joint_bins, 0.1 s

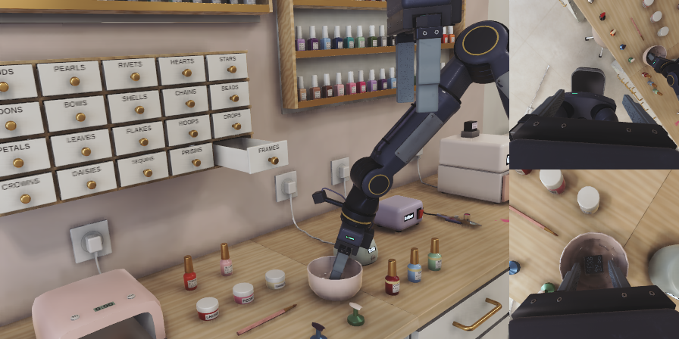R joints 48 30 24 109 -60 25 27, 462 -409 50, 33 -6 -94, -16 -99 1, 51. L joints -56 33 -9 55 -9 108 46, 374 -56 446, 0 0 -100, 0 -100 0, 110. Torso joints 486. Camera 481 483 494, 16 -96 -23, -99 -14 -7

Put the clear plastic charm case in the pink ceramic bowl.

133 121 136 129 141 135 118 212 128 128 128 128 128 128 128 255 128
